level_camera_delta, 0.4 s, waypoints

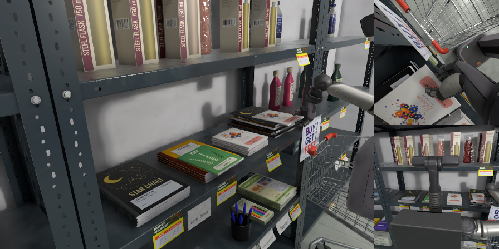R 488 386 1150, -58 53 62, 36 85 -39, 27, tips 13 20 104, 18 59 105, 3 59 105, -11 59 102. Base. Camera 459, -2 32 95, 100 5 0

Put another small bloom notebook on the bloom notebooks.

R488492507512501512500t500500500i500500500m500499499r500500500 B500500500
